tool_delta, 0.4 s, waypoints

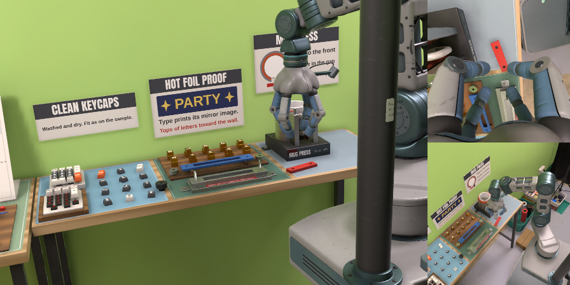R 184 391 1264, 0 100 -1, -61 0 -79, 46, tips 0 -33 158, 32 0 158, 0 33 158, -33 0 158. Camera 1351, -2 31 95, 100 7 0

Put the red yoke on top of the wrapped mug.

R506505557500500458501t500500500i500500500m500500500r500500500
